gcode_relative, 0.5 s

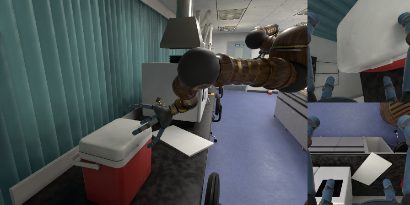R 573 -365 630, 0 0 -100, 0 100 0, 195, tips 0 -110 179, 109 0 179, 0 109 179, -109 0 179. L 481 713 382, 36 81 -47, 86 -48 -17, 195, tips 0 110 179, 110 0 179, 0 -110 179, -110 0 179. Camera -305 993 737, 88 -40 -26, -42 -91 0

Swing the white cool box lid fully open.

T1 G91 G1 X0.3 Y-0.1 Z-0.2
T2 G91 G1 X25.8 Y22.9 Z-6.6
